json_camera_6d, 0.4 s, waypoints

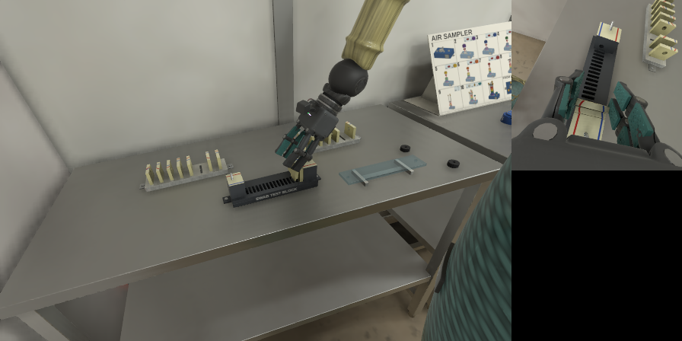R 90 -36 674, -54 77 34, -26 -54 80, 51. Base. Camera 457, -10 -82 -57
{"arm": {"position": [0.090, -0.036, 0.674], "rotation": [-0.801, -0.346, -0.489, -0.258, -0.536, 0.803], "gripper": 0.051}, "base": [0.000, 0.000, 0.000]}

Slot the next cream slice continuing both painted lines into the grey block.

{"arm": {"position": [0.090, -0.025, 0.679], "rotation": [-0.801, -0.345, -0.489, -0.259, -0.537, 0.803], "gripper": 0.041}, "base": [0.000, 0.000, 0.000]}
